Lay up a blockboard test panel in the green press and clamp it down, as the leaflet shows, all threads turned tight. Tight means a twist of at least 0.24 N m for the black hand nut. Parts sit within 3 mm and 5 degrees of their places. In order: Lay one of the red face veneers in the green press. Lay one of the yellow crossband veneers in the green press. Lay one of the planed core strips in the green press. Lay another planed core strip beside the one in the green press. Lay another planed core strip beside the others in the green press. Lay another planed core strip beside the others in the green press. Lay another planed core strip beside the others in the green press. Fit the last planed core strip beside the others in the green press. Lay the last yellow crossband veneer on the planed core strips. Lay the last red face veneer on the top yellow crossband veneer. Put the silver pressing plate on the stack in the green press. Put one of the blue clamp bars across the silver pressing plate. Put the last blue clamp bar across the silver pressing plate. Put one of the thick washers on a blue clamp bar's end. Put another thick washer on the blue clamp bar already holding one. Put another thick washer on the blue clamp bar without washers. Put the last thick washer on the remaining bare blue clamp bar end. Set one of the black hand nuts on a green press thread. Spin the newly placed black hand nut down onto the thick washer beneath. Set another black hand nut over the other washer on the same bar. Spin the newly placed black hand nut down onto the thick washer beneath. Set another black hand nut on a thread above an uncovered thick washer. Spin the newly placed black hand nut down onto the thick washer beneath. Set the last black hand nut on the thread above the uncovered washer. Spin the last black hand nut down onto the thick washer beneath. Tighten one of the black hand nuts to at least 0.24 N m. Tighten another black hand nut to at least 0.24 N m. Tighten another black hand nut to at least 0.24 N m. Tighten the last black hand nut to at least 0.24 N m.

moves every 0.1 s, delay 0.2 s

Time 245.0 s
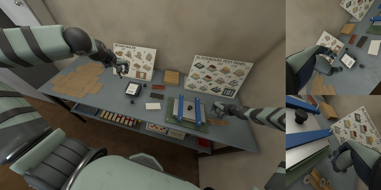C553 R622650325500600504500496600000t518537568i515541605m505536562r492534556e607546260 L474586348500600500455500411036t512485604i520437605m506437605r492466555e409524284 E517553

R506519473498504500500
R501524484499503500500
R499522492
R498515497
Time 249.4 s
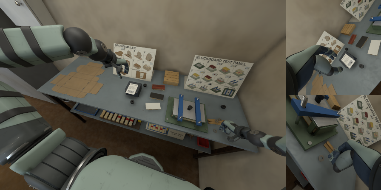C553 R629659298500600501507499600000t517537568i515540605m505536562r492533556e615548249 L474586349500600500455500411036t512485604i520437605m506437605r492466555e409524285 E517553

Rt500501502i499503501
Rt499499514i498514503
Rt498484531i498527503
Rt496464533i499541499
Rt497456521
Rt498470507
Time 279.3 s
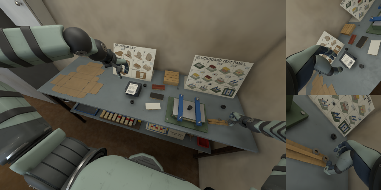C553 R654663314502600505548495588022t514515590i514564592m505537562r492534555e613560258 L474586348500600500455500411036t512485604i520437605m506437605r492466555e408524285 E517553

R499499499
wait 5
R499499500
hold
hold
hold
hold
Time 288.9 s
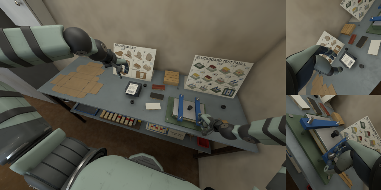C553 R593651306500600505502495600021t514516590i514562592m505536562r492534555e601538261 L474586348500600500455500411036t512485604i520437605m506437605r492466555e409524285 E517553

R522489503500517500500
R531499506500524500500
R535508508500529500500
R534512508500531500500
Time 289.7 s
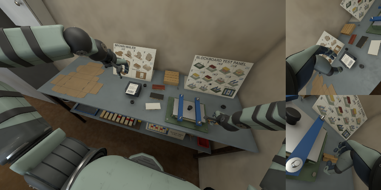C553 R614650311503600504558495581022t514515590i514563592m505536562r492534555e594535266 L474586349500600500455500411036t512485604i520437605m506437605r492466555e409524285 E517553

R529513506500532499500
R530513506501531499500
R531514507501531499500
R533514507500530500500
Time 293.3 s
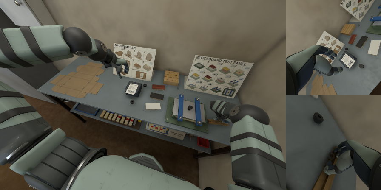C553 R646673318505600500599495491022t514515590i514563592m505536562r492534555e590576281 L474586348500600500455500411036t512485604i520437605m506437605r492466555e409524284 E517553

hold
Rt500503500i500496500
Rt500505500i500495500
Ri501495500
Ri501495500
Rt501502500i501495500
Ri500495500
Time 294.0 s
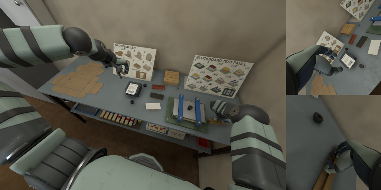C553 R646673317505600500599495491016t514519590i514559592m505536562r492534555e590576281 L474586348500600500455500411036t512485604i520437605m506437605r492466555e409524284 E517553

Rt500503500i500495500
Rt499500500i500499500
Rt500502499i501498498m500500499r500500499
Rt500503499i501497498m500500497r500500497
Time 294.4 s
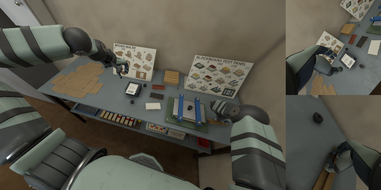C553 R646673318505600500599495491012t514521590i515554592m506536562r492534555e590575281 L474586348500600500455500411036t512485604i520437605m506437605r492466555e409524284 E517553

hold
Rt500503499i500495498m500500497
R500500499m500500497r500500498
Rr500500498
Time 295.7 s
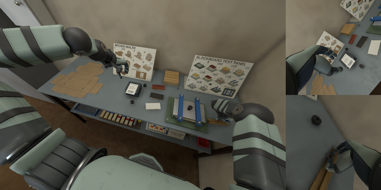C553 R646670318505600500599495491011t514522591i515554592m506537554r492535549e591572280 L474586348500600500455500411036t512485604i520437605m506437605r492466555e409524284 E517553

R500499499
hold
hold
R499488498500499500500
R496475498500497500500
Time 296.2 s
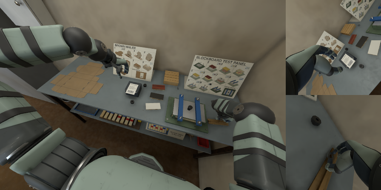C553 R646669318505600500599495491011t514522591i515554592m506538554r492535549e591572280 L474586348500600500455500411036t512485604i520437605m506437605r492466555e409524284 E517553

R485469498500491500500
R472469496500485500500
R461472496500480500500
R454476496500476500500
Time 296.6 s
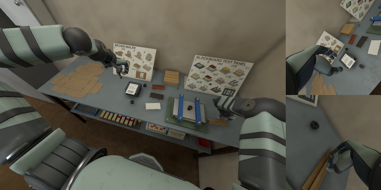C553 R642661317505600500600495498011t514522591i515554592m506538554r492535549e591561279 L474586348500600500455500411036t512485604i520437605m506437605r492466555e408524284 E517553

R450480496500473500500
R449482496499471500500
R450483496499469500500
R450483497500469500500
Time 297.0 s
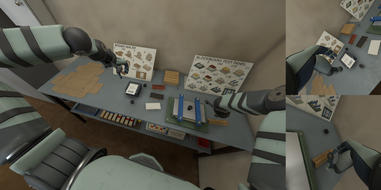C553 R623650317505600502594495533011t514522591i515554592m506538554r492535549e587542275 L474586348500600500455500411036t512485604i520437605m506437605r492466555e409524285 E517553

R449482496500469500500
R449482496500468501500
R450483497500469501500
R451484497499471500500
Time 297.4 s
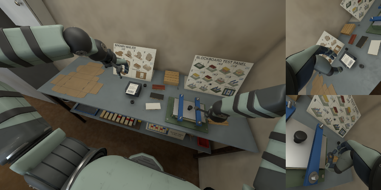C553 R600642315504600504568494573011t514522591i515554592m506538554r492535549e582530270 L474586348500600500455500411036t512485604i520437605m506437605r492466555e409524285 E517553

R450488497499473500500
R452495497500475501500
R462508498500480501500
R474520498500485501500
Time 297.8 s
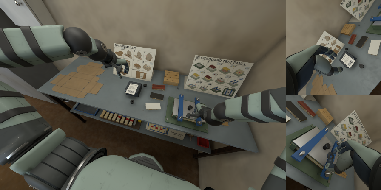C553 R578635314503600505529495595011t514522591i515554592m506538554r492535549e580522265 L474586349500600500455500411036t512485604i520437605m506437605r492466555e409524285 E517553

R487521499500489501500
R496517499500493501500
R499511498500496500500
R500505498
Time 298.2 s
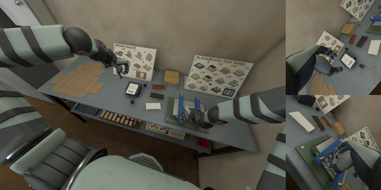C553 R566640314501600505507495600011t514522591i515554592m506538554r492535549e582528269 L474586349500600500455500411036t512485604i520437605m506437605r492466555e409524285 E517553

hold
hold
R500500499
hold
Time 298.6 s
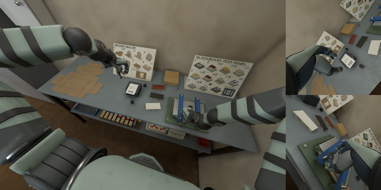C553 R565644314501600505501495600011t514522591i515554592m506538554r492535549e583531271 L474586348500600500455500411036t512485604i520437605m506437605r492466555e409524285 E517553

hold
hold
hold
hold
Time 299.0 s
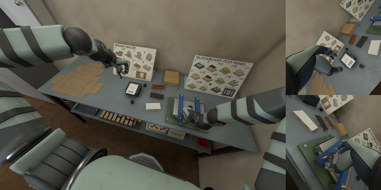C553 R565644314501600505502495600011t514522591i515554592m506538554r492535549e583531271 L474586348500600500455500411036t512485604i520437605m506437605r492466555e409524285 E517553

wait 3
R500503499
R499507500
R499507500
R500505500
R501503499
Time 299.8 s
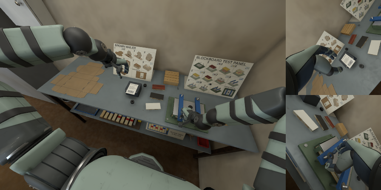C553 R565646314501600505502495600011t514522591i515554592m506538554r492535549e583532272 L474586348500600500455500411036t512485604i520437605m506437605r492466555e409524285 E517553

hold
hold
hold
R500506499
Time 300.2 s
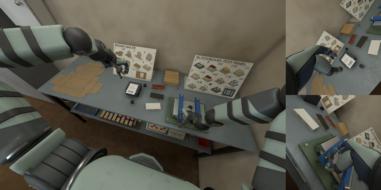C553 R565648314501600505502495600011t514522591i515554592m506538554r492535549e583534273 L474586348500600500455500411036t512485604i520437605m506437605r492466555e409524285 E517553

R500511499i501496499
R500508499t500501500i500499500
Rt500499500i500501500
R500500499
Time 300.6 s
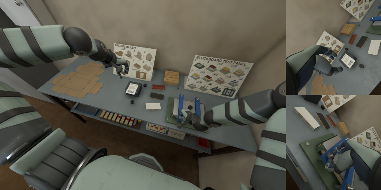C553 R565651314500600505502495600011t514523591i515554592m506538554r492535549e583536274 L474586348500600500455500411036t512485604i520437605m506437605r492466555e409524285 E517553

Rt500498500
Rt499496500i499505500m500499503r500499503
Rt499494500i499507500m500500505r500499504
Rt499496500m500500505r500499505
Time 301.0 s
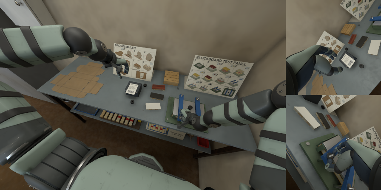C553 R565651314501600505502495600013t514521591i514555592m506538554r492535549e583537275 L474586348500600500455500411036t512485604i520437605m506437605r492466555e409524285 E517553

Rt500498500m500500505
Rr500500503
Rm500500503
hold
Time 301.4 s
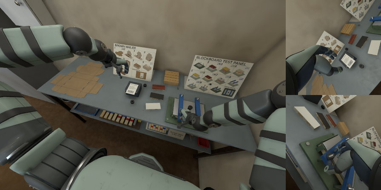C553 R565651314501600505502495600021t513516591i514562592m506537560r492534554e583537274 L474586348500600500455500411036t512485604i520437605m506437605r492466555e409524285 E517553

hold
R500488498
R500478498t500499500i500501500
R500477498
R500482499
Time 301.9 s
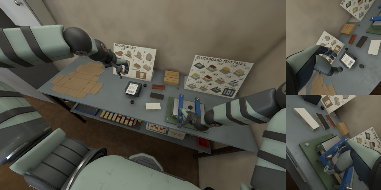C553 R564648314501600505502495600021t513516591i514562592m506537562r492534556e583535273 L474586348500600500455500411036t512485604i520437605m506437605r492466555e409524284 E517553

R501489499
R501494499
hold
hold
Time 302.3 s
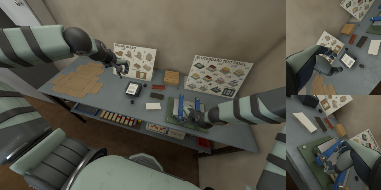C553 R565641314501600505502495600022t513515591i514563592m506537562r492534556e582528269 L474586349500600500455500411036t512485604i520437605m506437605r492466555e409524285 E517553

hold
hold
B502501500
B509504500
B519508500
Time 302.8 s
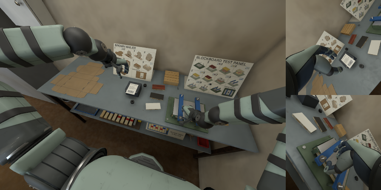C553 R565641314501600505502495600022t513515591i514563592m506537562r492534556e582527269 L474586348500600500455500411036t512485604i520437605m506437605r492466555e409524285 E517553

B528512501
B536516501
B542518501
B546520500
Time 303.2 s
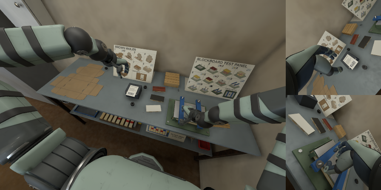C552 R565641315500600506502494600022t513515591i514563592m506537562r492534556e582528271 L474585350500600500455500411036t512485604i520437605m506437605r492466555e409524287 E517553

B549521500
R500498497 B549521501
B546520501
B542518501
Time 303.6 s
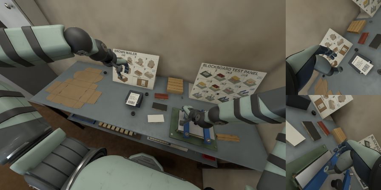C553 R565641314500600505502495600022t513515591i514563592m506537562r492534556e582528269 L474586349500600500455500411036t512485604i520437605m506437605r492466555e409524285 E517553

B537516501
B529513500
B520509500
B511504500
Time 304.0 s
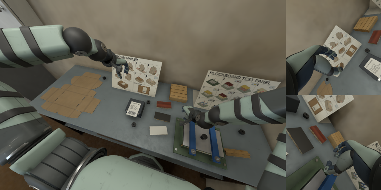C553 R565641313501600505502495600022t513515591i514563592m506537562r492534556e582527267 L474586348500600500455500411036t512485604i520437605m506437605r492466555e409523283 E517553

hold
hold
hold
hold
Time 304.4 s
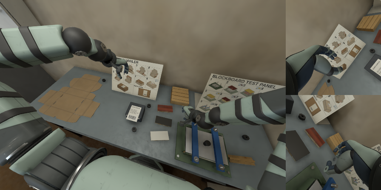C553 R565641313501600505502495600022t513515591i514563592m506537562r492534556e582527267 L474586347500600500455500411036t512485604i520437605m506437605r492466555e409523283 E517553

hold
hold
hold
hold
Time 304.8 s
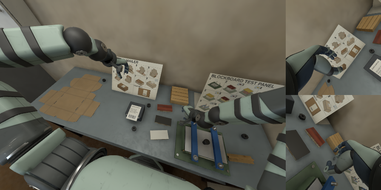C553 R565641314500600505502495600022t513515591i514563592m506537562r492534556e582528269 L474586349500600500455500411036t512485604i520437605m506437605r492466555e409524285 E517553

hold
hold
R506504505500507500500
R513510512500516500500
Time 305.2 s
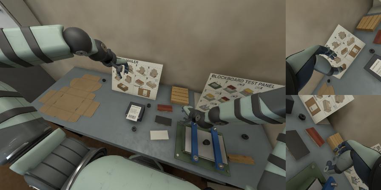C553 R565641314501600505502495600022t513515591i514563592m506537562r492534556e582527269 L474586348500600500455500411036t512485604i520437605m506437605r492466555e409524285 E517553

R517513516500524500500
R519514517501529500500
R519513517501532499500
R518512516501533499500
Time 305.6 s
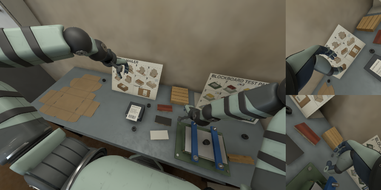C553 R569645319501600504523495597022t513515591i514563592m506537562r492534556e576531274 L474586349500600500455500411036t512485604i520437605m506437605r492466555e409524285 E517553

R517511515501533500500
R517512515501532500500
R517512515500532500500
R518512515500532500500
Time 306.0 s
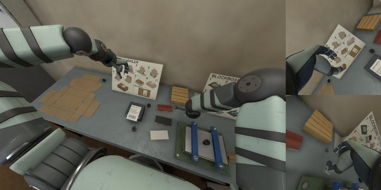C553 R578651326503600504566495575022t513515591i514563592m506537562r492534556e567540282 L474586348500600500455500411036t512485604i520437605m506437605r492466555e409524285 E517553

R518513516501530499500
R517513516501527499500
R514510513500520500500
R510507508500513500500
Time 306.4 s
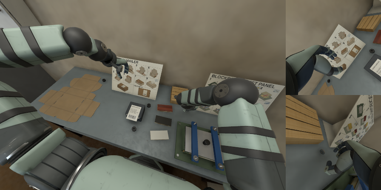C553 R585657334505600502593495535022t513515591i514563592m506537562r492534556e563553288 L474586348500600500455500411036t512485604i520437605m506437605r492466555e409524284 E517553

R507504504501507500500
R504501502501503500500
hold
hold
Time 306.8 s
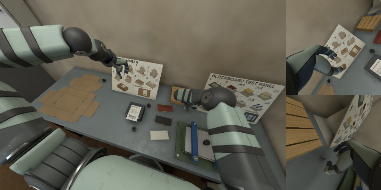C553 R590661338505600501599495513022t513515591i514563592m506537562r492534556e561563290 L474586348500600500455500411036t512485604i520437605m506437605r492466555e409524284 E517553

hold
hold
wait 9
R497507498
R493514498
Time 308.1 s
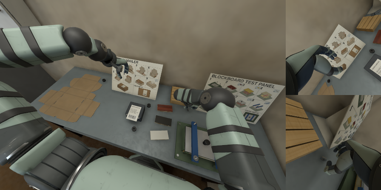C553 R590661339505600501599495512022t513515591i514563592m506537562r492534556e561564290 L474586348500600500455500411036t512485604i520437605m506437605r492466555e409524284 E517553

R495516498
R498513499
R498508499
R496503497
